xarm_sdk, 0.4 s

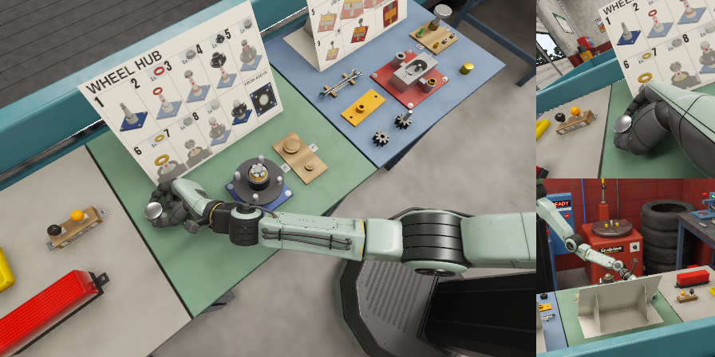R 889 271 25, 60 60 -53, 70 -71 -1, 22, tips 20 28 149, 20 85 149, 8 52 85, -14 48 75. Camera 555 319 709, 18 -35 -92, -87 -49 1
arm.set_servo_cartesian([888.7, 271.1, 25.0, -179.3, -58.0, 44.2])
arm.set_gripper_position(161)
arm.move_thumb(19.6, 28.0, 148.6)
arm.move_index(19.8, 85.3, 149.5)
arm.move_middle(8.2, 52.5, 85.0)
arm.move_ring(-13.5, 48.4, 75.1)

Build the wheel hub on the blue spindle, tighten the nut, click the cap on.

arm.set_servo_cartesian([885.0, 267.0, 52.8, -179.3, -58.0, 44.3])
arm.set_gripper_position(50)
arm.move_thumb(23.5, 68.4, 133.6)
arm.move_index(26.5, 46.5, 134.6)
arm.move_middle(8.2, 52.5, 78.1)
arm.move_ring(-13.5, 49.4, 70.0)
